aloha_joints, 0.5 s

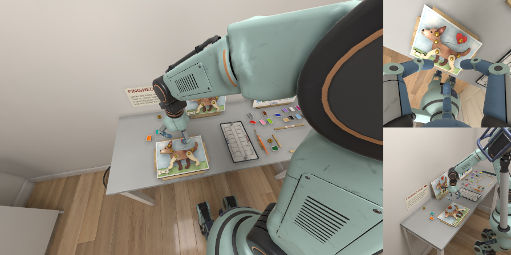R joints -28 6 113 -6 52 124, 350 187 187, 1 -1 -100, -4 -100 0, 57, tips 0 -36 137, 31 18 137, -32 18 137. Torso joints 228. Base. Camera 46 195 665, 57 -12 -81, -21 -98 0
[-0.495, 0.108, 1.980, -0.113, 0.902, 2.166, 0.40, 0.000, -0.036, 0.137, 0.031, 0.018, 0.137, -0.032, 0.018, 0.137, 0.228, 0.000, 0.000, 0.000]

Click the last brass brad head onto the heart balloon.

[-0.516, 0.106, 2.006, -0.114, 0.884, 2.192, 0.40, 0.000, -0.036, 0.137, 0.031, 0.018, 0.138, -0.032, 0.018, 0.137, 0.228, 0.000, 0.000, 0.000]
